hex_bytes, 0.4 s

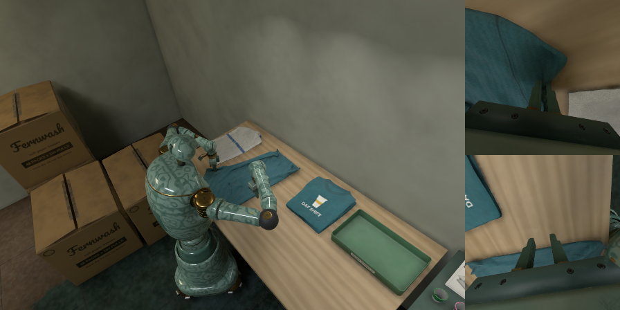R -25 1248 1021, -1 100 0, -84 -1 -54, 30. L -331 1413 1419, -1 100 -8, -4 8 100, 6. Base. Camera 1428, -10 67 74, 99 14 0

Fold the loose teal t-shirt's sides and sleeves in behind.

808800803800800800BAC7F97F57BF7EE7F17E3F84800800800
